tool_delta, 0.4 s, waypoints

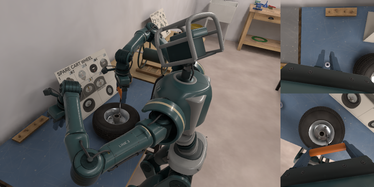R -36 634 909, 0 100 0, -31 0 95, 100. L -279 652 673, -33 94 5, 54 14 83, 17. Base. Camera 844, 6 56 83, 100 -10 0

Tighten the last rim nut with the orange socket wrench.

R500500501500500613490 L500500500 B500500500
